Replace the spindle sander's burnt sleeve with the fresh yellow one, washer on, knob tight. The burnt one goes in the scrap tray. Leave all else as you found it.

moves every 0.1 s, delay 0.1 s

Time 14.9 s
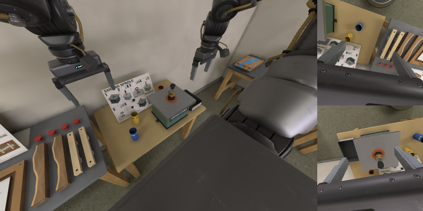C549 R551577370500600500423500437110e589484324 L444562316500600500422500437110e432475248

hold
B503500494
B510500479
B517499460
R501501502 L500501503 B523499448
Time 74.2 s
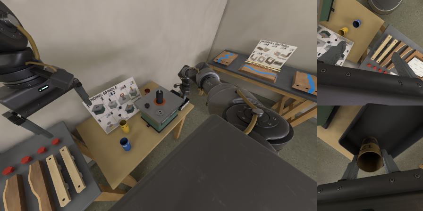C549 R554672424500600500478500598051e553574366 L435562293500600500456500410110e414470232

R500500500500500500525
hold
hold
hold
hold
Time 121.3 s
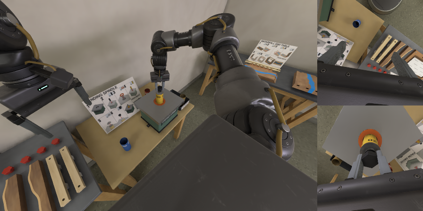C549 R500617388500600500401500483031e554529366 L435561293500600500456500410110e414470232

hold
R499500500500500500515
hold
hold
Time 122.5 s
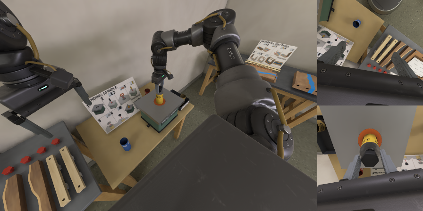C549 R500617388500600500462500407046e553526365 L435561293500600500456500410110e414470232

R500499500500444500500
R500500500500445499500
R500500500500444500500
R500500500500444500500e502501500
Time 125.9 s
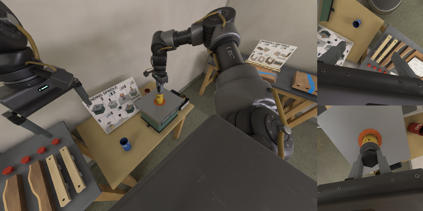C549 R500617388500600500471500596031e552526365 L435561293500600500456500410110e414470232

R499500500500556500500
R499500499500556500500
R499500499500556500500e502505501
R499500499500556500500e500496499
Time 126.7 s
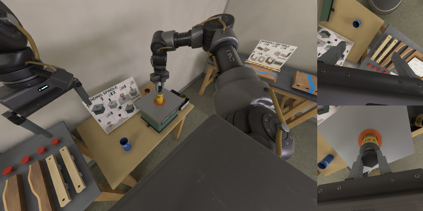C549 R500617388500600500597500525031e553529366 L435561293500600500456500410110e414470232

R499500499501556500500
R499500499501556500500e502501500
R499500499500556500500e499498500
R499500499500556500500
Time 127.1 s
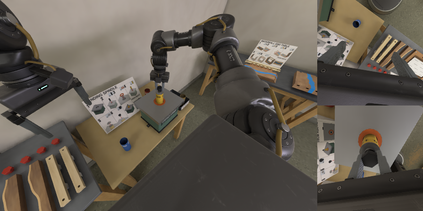C549 R500617388500600500590500456031e553529366 L435561293500600500456500410110e414469232

R499500499500556500500e500504501
R499500500500556500500e500497499
R499500500500555500500
R499500500500556500500
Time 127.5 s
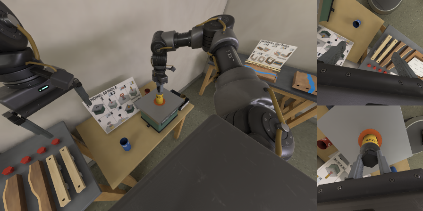C549 R500617388500600500531500405031e553529366 L435561293500600500456500410110e414470232

R499500500500556500500e499499500
R499500500500556500500
R499500500500556500500e499500500
R499500500500556500500e499500500
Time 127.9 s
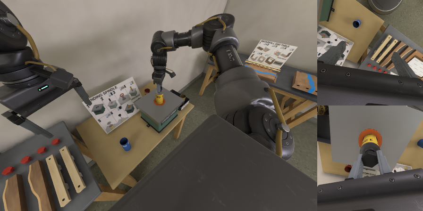C549 R500617388500600500444500417031e553530366 L435561293500600500456500410110e414470232

R499500500500556500500e499496499
R499500500500555500500
R499500500500544500500
R499500500500523500500
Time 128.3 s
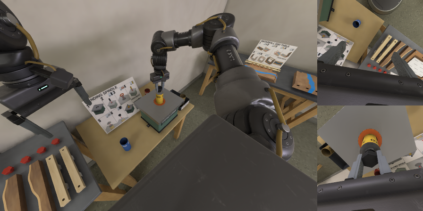C549 R500617388500600500404500472031e554530366 L435561293500600500456500410110e414469232

hold
hold
hold
R499500500500500500515
hold
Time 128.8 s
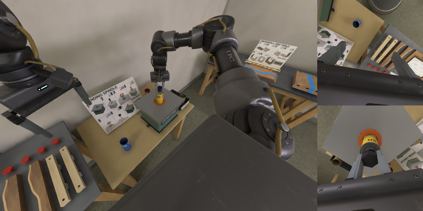C549 R500617388500600500401500483031e554530366 L435561293500600500456500410110e414469232

hold
hold
R501500499500488500500
R501500499500466500500e498494499
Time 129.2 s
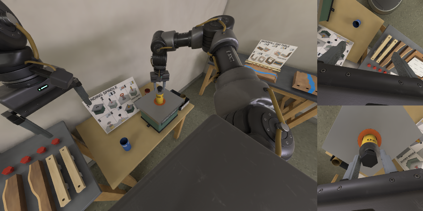C549 R500617388500600500402500482046e554530366 L435561293500600500456500410110e414469232

R500500500500450500500
R500499500500445500500
R500500500500445499500e497492498
R500500500500444500500
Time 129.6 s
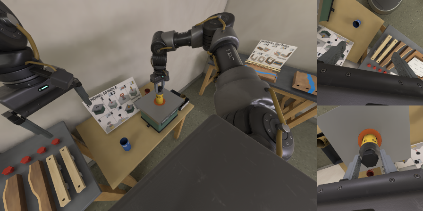C549 R500617388500600500436500423046e553527366 L435562293500600500456500410110e414470232

R500499500500444500500
R500499499500444500500e498491498
R500499499500445500500e499496499
R500500500500445500500
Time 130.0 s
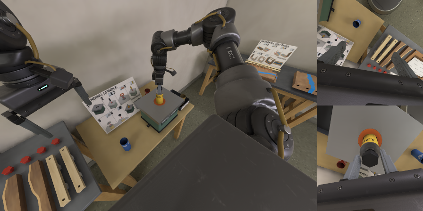C549 R500617388500600500521500402046e552525365 L435561293500600500456500410110e414470232

R500501500500444500500
R500500500500444500500e501503501
R500500500500444500500
R500500500500445500500
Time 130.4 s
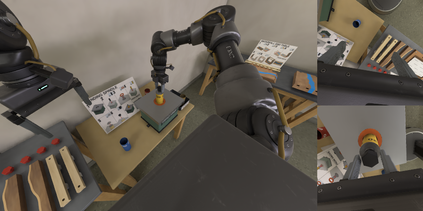C549 R500617388500600500580500439046e552525365 L435561293500600500456500410110e414469232

R500500500500444500500e500500500
R500499499500444500500
R500500500500445500500
R500500500500445500500e501501500
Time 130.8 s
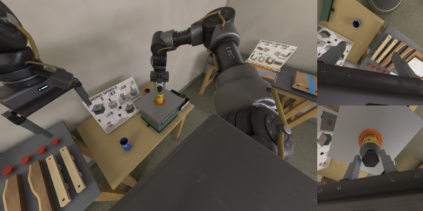C549 R500617388500600500599500515046e552524365 L435561293500600500456500410110e414470232

R500500500500444500500
R500500500500444500500
R500499500500444500500e502500500
R500499499500445500500
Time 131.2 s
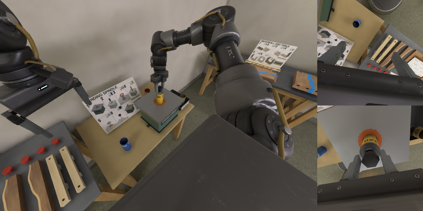C549 R500617388500600500557500582046e552524365 L435561293500600500456500410110e414469232

R500500500500445500500
R500500500500444500500e500503501
R500500500500445500500
R500500500500444500500
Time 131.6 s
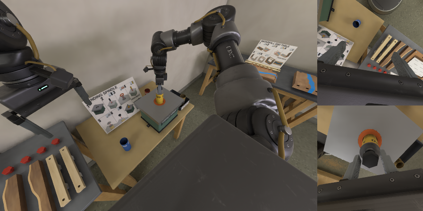C549 R500617388500600500481500598046e552525365 L435561293500600500456500410110e414470232

R500500500500456500500
R500499499500478500500
hold
hold
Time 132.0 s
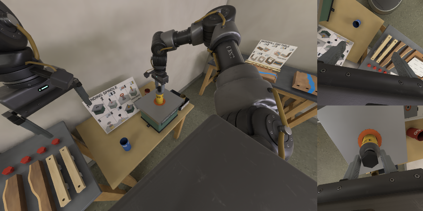C549 R500617388500600500436500577046e552524365 L435562293500600500456500410110e414470232

R500500500
R500500500500500500469
hold
hold
hold
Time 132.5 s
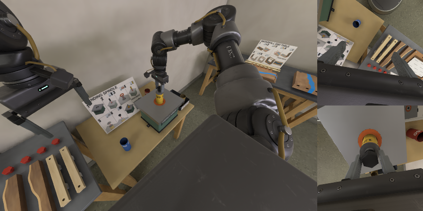C549 R500617388500600500436500577032e552524365 L435562293500600500456500410110e414470232

hold
hold
R500500500500512500500
R500500500500532500500
R500500500500548500500
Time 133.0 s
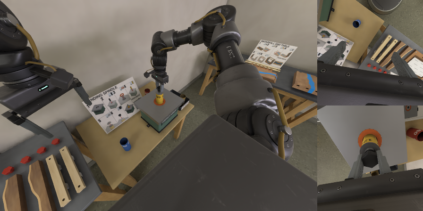C549 R500617388500600500445500584032e552525365 L435562293500600500456500410110e414470232

R500500500500554500500
R500500500500554500500
R500500500500554500500
R500500499500554500500
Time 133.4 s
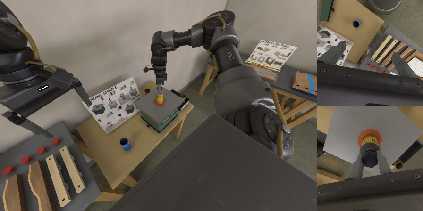C549 R500617388500600500518500598032e553529366 L435562293500600500456500410110e414470232

R500499499500553500500e502505501
R500499499500553500500e500496499
R500499499500554500500
R500499499500554500500
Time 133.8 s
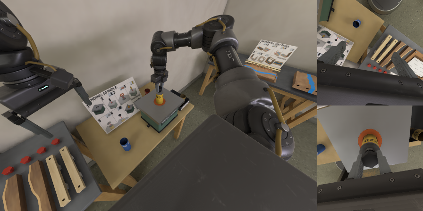C549 R500617388500600500587500549032e553529366 L435562293500600500456500410110e414470232

R499499499500554500500e499499500
R499499499501554500500e499495499
R499499499501554500500
R499499499500553500500e501501500
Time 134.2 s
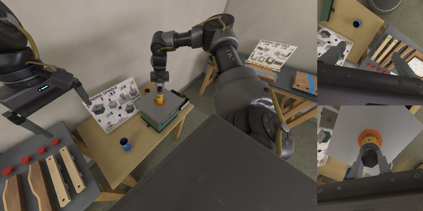C549 R500617388500600500599500483032e553529366 L435562293500600500456500410110e414470232

R499499499500554500500e500496499
R499499499501554500500
R499499499501554500500
R499499499500554500500e500499500
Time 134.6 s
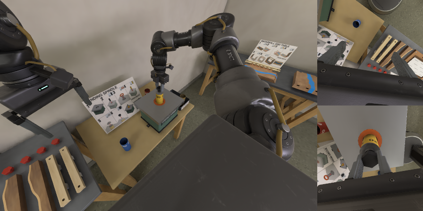C549 R500617388500600500550500413032e553530366 L435561293500600500456500410110e414470232

R499499499500553500500
R499499499500554500500e500500500
R499499499500554500500e499500500
R499499500501547500500e498495499
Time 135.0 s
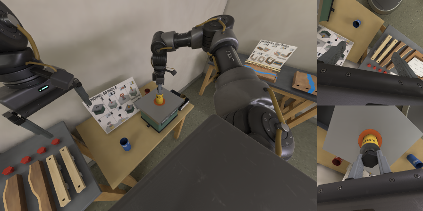C549 R500617388500600500476500403032e553530366 L435562293500600500456500410110e414470232

R499499500501534500500
R499498500500525500500
R499498500500521500500
R499498500500521500500
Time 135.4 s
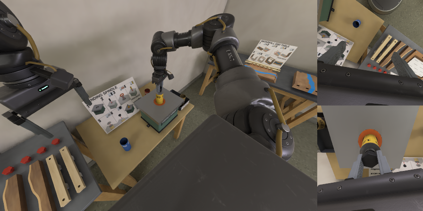C549 R500617388500600500440500420032e553530366 L435562293500600500456500410110e414470232

R499498500501521500500
R499498500501519500500
R499498500500514500500
R499499500500511500500
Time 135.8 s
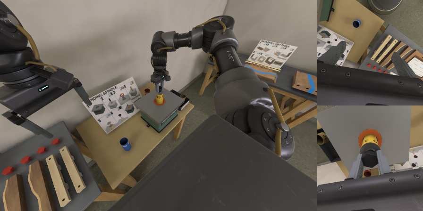C549 R500617388500600500424500434032e554531366 L435562293500600500456500410110e414470232

R499499500500510500500
R499499500500510500500
R499499500500510500500
R499499500500508500500e500496499
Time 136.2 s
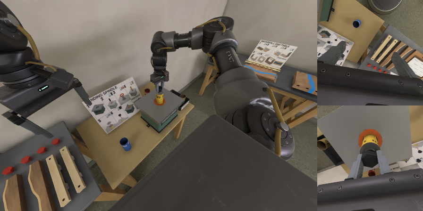C549 R500617388500600500418500442032e554531366 L435562293500600500456500410110e414470232

hold
R499498500500503500500
hold
hold
R499499500500502500528
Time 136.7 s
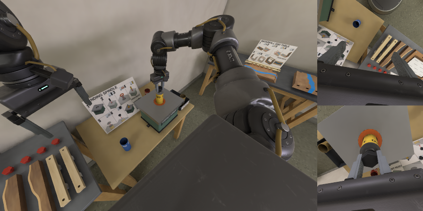C549 R500617388500600500416500446032e553530366 L435561293500600500456500410110e414470232

hold
hold
hold
R501500500
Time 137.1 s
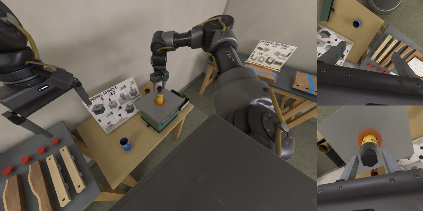C549 R500617388500600500415500447060e554530366 L435561293500600500456500410110e414470232

hold
R500497499
R500492499
R500483500e500485496
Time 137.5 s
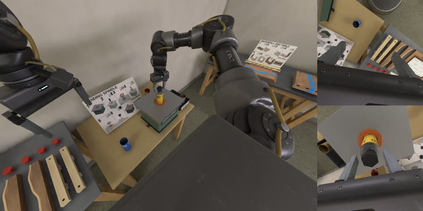C549 R500615388500600500415500447060e554529366 L435562293500600500456500410110e414470232

R500474500e500478494
R499463499e499472492
R500456499e499467489
R500455499e498465487
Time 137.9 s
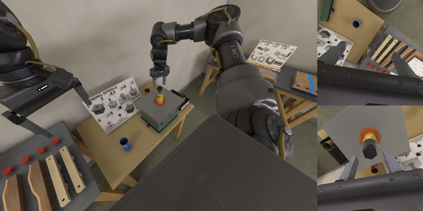C549 R500604388500600500415499447060e554518363 L435561293500600500456500410110e414470232

R500459499e497468487
R500468500e497476490
R500479500
R500489500
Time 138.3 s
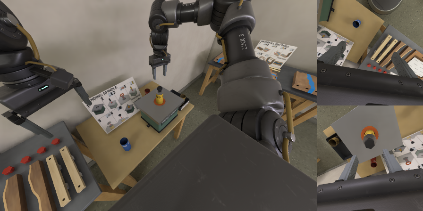C549 R500589388500600500415500447060e553508359 L435562293500600500456500410110e414470232

hold
hold
R500500500
hold
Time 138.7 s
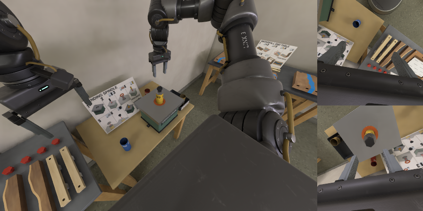C549 R500587388500600500415500447060e553508358 L435562293500600500456500410110e414470232

hold
hold
hold
hold
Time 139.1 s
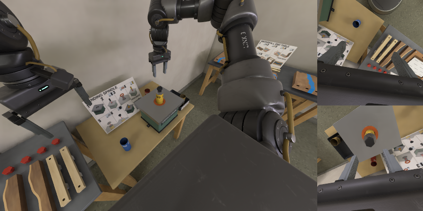C549 R500587388500600500415500447060e552508358 L435562293500600500456500410110e414470232

hold
hold
hold
hold
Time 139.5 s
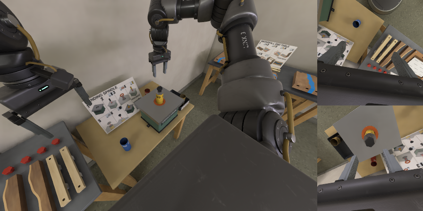C549 R500587388500600500415500447060e552508358 L435562293500600500456500410110e414470232

done
